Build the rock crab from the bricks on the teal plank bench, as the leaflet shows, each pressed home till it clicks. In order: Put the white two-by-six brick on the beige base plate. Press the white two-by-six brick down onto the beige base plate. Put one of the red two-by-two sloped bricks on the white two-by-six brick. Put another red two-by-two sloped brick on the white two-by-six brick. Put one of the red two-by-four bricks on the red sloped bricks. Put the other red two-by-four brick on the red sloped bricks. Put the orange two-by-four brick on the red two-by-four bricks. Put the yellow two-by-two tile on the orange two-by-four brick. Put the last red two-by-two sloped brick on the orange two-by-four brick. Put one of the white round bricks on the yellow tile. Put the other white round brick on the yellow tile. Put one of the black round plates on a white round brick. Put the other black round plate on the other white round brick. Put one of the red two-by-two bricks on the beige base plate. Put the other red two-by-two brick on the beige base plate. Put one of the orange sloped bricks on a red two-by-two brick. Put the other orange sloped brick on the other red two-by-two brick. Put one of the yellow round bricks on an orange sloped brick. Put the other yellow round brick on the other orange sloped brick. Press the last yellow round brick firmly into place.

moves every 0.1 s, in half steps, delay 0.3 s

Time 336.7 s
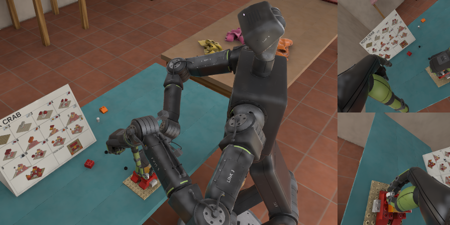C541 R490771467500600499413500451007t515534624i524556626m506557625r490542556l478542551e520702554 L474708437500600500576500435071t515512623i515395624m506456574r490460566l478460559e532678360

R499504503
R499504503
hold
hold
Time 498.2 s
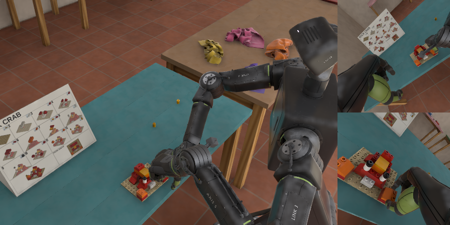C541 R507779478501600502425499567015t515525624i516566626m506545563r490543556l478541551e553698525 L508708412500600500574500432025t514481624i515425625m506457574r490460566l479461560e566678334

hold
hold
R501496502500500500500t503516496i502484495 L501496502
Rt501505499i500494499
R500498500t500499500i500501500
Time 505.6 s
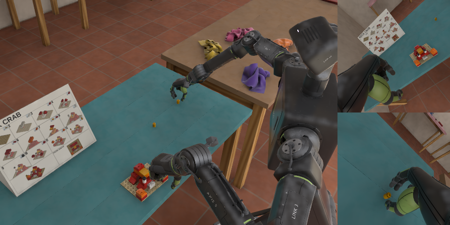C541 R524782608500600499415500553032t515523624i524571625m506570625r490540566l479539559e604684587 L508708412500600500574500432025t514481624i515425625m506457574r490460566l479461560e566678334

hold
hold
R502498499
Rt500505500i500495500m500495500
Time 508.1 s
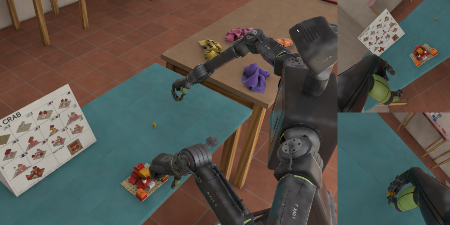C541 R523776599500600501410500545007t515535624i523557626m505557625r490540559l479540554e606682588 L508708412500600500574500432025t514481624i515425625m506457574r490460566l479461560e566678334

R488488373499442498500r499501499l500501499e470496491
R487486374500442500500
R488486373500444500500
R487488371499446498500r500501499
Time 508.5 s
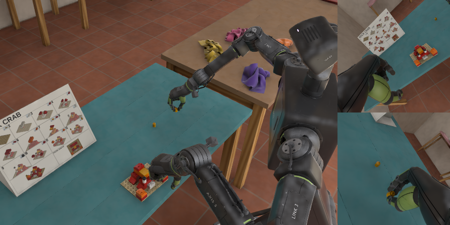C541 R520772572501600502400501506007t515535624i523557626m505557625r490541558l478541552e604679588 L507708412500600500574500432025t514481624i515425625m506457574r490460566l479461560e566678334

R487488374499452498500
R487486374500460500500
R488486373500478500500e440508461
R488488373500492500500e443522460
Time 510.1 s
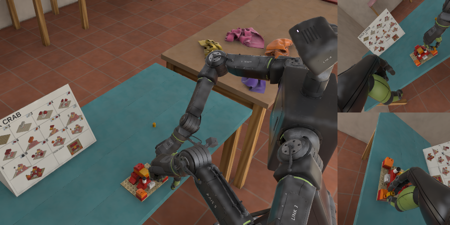C541 R509771478500600503412502452007t515535624i523557626m505557625r490542556l478542551e561690552 L507708412500600500574500432025t514481624i515425625m506457574r490460566l479461560e566678334

hold
R503498501
R504498503
hold
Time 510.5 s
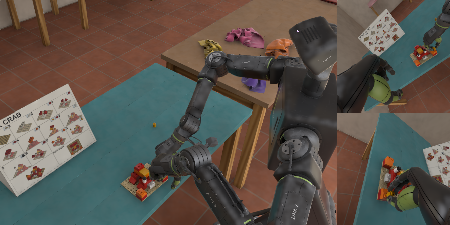C541 R509771478500600503412501452007t515535624i523557626m505557625r490542556l478542551e561690552 L507708412500600500574500432025t514481624i515425625m506457574r490460566l479461560e566678334

hold
hold
R505500502496500502500
R509504500493500504500
R509506500495500503500
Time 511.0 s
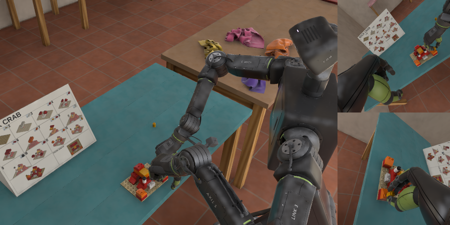C541 R509771478500600503412501452007t515535624i523557626m505557625r490542556l478542551e561690552 L507708412500600500574500432025t514481624i515425625m506457574r490460566l479461560e566678334

R504506503
R499504503498500501500
R498504501t500516494i498490496m500493497r500501499
R499504503
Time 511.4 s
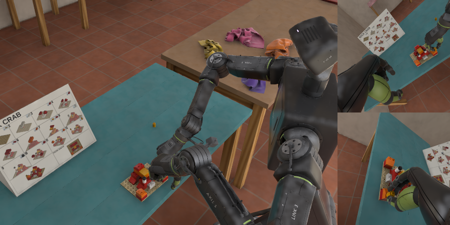C541 R510773478499600499412498452007t515535624i523557626m505557625r490542556l478542551e562693554 L507708412500600500574500432025t514481624i515425625m506457574r490460566l479461560e566678334

R499504503
hold
hold
hold
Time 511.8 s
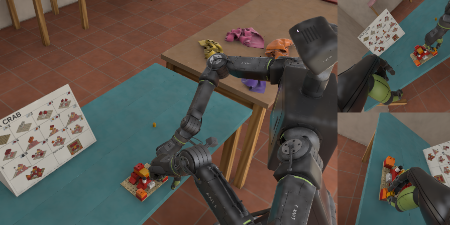C541 R509774478498600499413498452007t514535624i523557625m505557625r490543556l478542551e563694554 L507708412500600500574500432025t514481624i515425625m506457574r490460566l479461560e566678334

R500500500
hold
R502500499
hold
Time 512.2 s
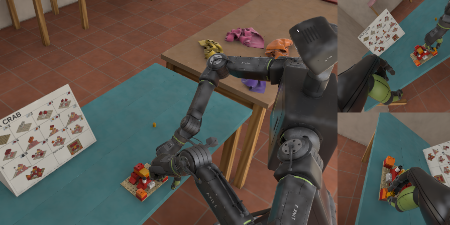C541 R509774478498600499413498452007t514535624i523556625m505557625r490543556l478542551e563694553 L507708412500600500574500432025t514481624i515425625m506457574r490460566l479461560e566678334

Rt503516494
hold
hold
hold
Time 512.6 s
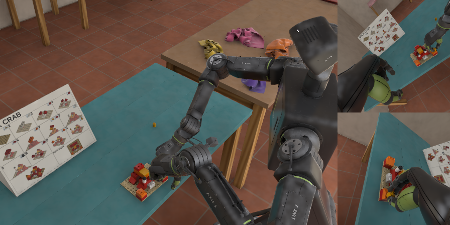C541 R509774478498600499413498452007t514535624i523556625m505557625r490543556l478542551e562694553 L507708412500600500574500432025t514481624i515425625m506457574r490460566l479461560e566678334

R504500500
hold
R504502500
hold
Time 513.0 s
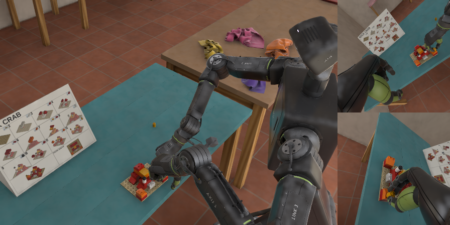C541 R509774478498600499413498452007t514535624i523556625m505557625r490543556l478542551e562694553 L507708412500600500574500432025t514481624i515425625m506457574r490460566l479461560e566678334

hold
hold
R503506501
R503508501
R503508501
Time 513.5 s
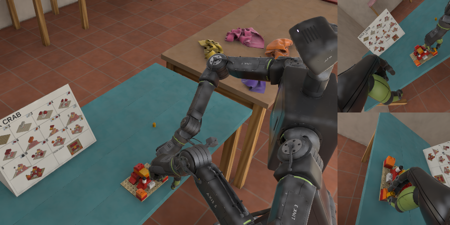C541 R509775478498600499413498452007t514535624i523556625m505557625r490543556l478542551e562694553 L507708412500600500574500432025t514481624i515425625m506457574r490460566l479461560e566678334

R505508502
Rt504516495
hold
hold
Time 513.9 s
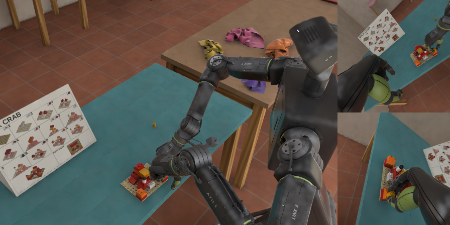C541 R509775478498600499413498452007t514535624i523556625m505557625r490543556l478542551e563695553 L508708412500600500574500432025t514481624i515425625m506457574r490460566l479461560e566678334

R503496501500500500500t502508498i499496499m500497499 L503494501
Rt499500500i500500501m500500501
Rt500498500i500502500m500502500
Rt500496499i500504499m500504499
Rt500493500i500509499m500509499r500499502l500499501
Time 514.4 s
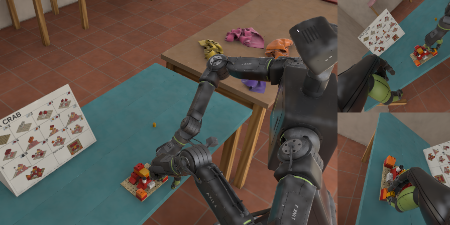C541 R509775478498600499413498452008t514534624i523557625m505557625r490543556l478542551e563695553 L507707412500600500574500432025t514481624i515425625m506457574r490460566l479461560e566678334

Rt501493500i500510499m500510499r500497503l500499504
Rt501497500i500506500m501506500r500498506l500499503
R501494502t501496501i500506501m501506501r500499504l501499505
R501482502l501499504
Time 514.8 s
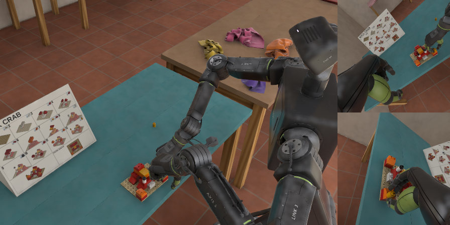C541 R509775478498600499413498452020t514529624i523563625m505563625r490542557l478541552e563695553 L507707412500600500574500432025t514481624i515425625m506457574r490460566l479461560e566678334

R503468505r500500502l501499504
R499458521500506500500t500499500r500500502
R495458543500514500500r500500502
R488472574500528500500r500500502l500500501
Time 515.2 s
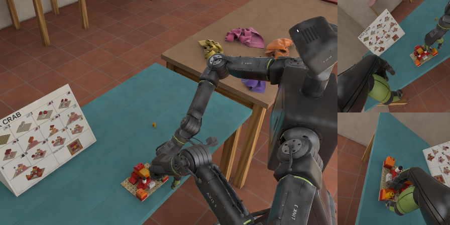C541 R509772478498600499413498452032t515523625i523570626m506571625r490540562l479539558e563693554 L507707412500600500574500432025t514481624i515425625m506457574r490460566l479461560e566678334

R482492600499544498500r500500502
R480506614501554497500r500500502
R478514619501558497500
R478516619500558500500
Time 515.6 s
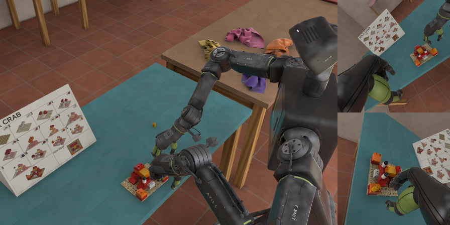C541 R507766490498600499406498466033t515523625i523571626m506571626r490540564l479539559e566689560 L507707411500600500574500432025t514481624i515425625m506457574r490460566l479461560e566678334

R479518617500552500500 L503498501
R478518619502536499500
R478518619502518499500
R480518618500506500500
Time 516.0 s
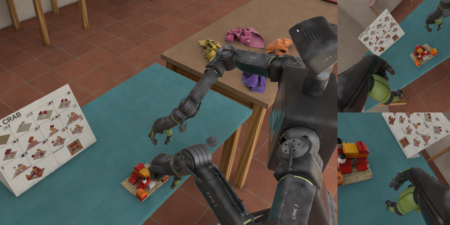C541 R501770519499600499401499513033t515523625i523571626m506571626r490540566l479539560e575692569 L507707412500600500574500432025t514481624i515425625m506457574r490460566l479461560e567678334

R481518616
R483514606
R485510589
R489508566
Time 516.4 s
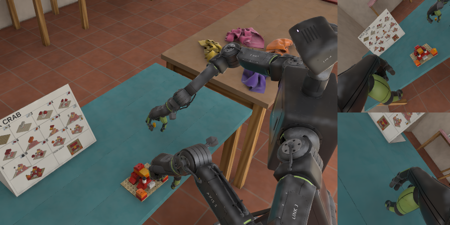C541 R497774542500600500402500522033t515523625i523571626m506571626r490540566l479539560e579692573 L507707412500600500574500432025t514481624i515425625m506457574r490460566l479461560e567678334

R493506542
R497500520
hold
hold
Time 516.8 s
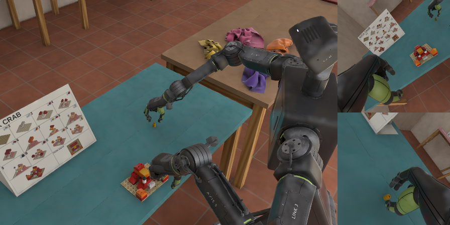C541 R494777559500600500402500521033t515523625i523571626m506571626r490540566l479539560e582691575 L508707412500600500574500432025t514481624i515425625m506457574r490460566l479461560e567678334

hold
hold
Re494494497
R504500498
R502500499
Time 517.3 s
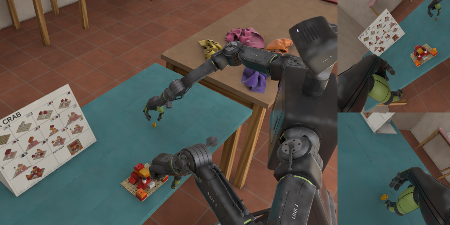C541 R493777560500600500402500521033t515523625i523571626m506571626r490540566l479539560e582691575 L508707412500600500574500432025t514481624i515425625m506457574r490460566l479461560e567678334

hold
hold
hold
R504508500
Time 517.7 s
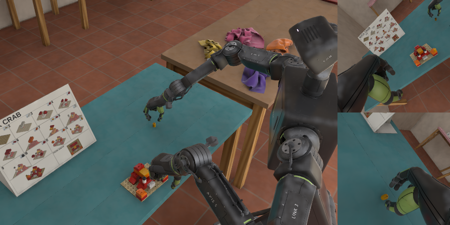C541 R493778560500600500402500521033t515523625i523571626m506571626r490540566l479539560e581690575 L508707412500600500574500432025t514481624i515425625m506457574r490460566l479461560e567678334

R504518500
R504528500
R503532501
R503526501
R502518499500500500500
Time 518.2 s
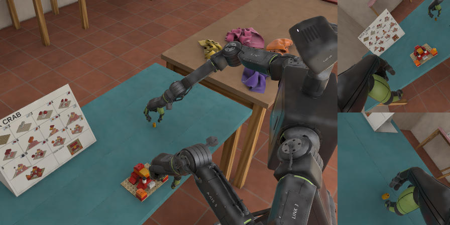C541 R494780560500600500402500521033t515523625i523571626m506571626r490540566l479539560e581692574 L508707412500600500574500432025t514481624i515425625m506457574r490460566l479461560e567678334

hold
R503500501
hold
hold
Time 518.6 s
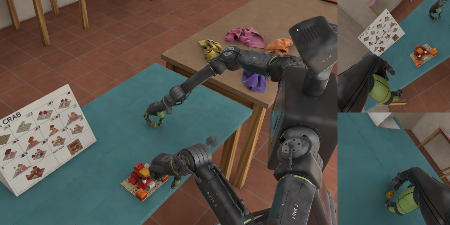C541 R494786560500600500402500521033t515523625i523571626m506571626r490540566l479539560e580695572 L507707412500600500574500432025t514481624i515425625m506457574r490460566l479461560e567678334

Rt500506500i500494500m500495500
R505498502
Ri500493500m500494500
R503498501t500505500i500493500m500494500
Rt500504500i500494500m500494500
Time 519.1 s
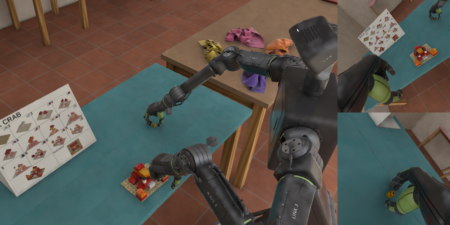C541 R494786560500600500402500521025t515527625i523566626m506568626r490540566l479539560e580695572 L508707412500600500574500432025t514481624i515425625m506457574r490460566l479461560e567678334

Rt500504500i500493500m500494500
Rt500505500i500493500m500494500
Rt500505500i500493500m500494500
Rt500502499i500497499m500499499
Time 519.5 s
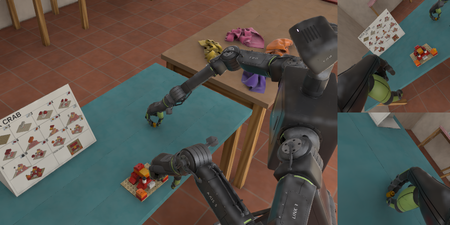C541 R494786560500600500402500521014t515532625i523560626m506561626r490540566l479539560e580695572 L508707412500600500574500432025t514481624i515425625m506457574r490460566l479461560e567678334

Rt501508498i499495498m500497498l500500499
Rt501515495i498493497m499494497r500500497l500500497
Rt502519493i498491496m499492496l501500497
R501498497r500500497
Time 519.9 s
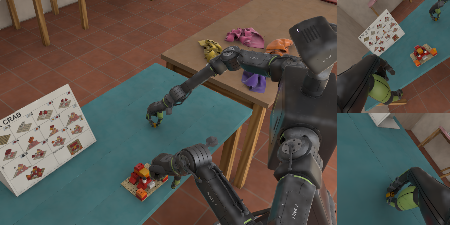C541 R494786560500600500402500521010t515532625i524555626m507558626r490540566l479539560e580695572 L508707412500600500574500432025t514481624i515425625m506457574r490460566l479461560e567678334

R502494486500498500500t502518494i498490496m500490496r500500497l501501498
R500488469l501501498
R497478447500494500500r500500497l500500498
R496472423500490500500m499490495r500500497l500500498
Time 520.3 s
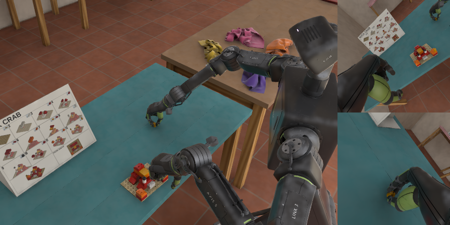C541 R494786560500600500402500521006t515535624i524555625m506558625r490540563l479539557e580695572 L508707412500600500574500432025t514481624i515425625m506457574r490460566l479461560e567678334

R494468406500486500500
R492464394499484498500r500501497l500501498
R492462389499482498500
R493460386499480498500
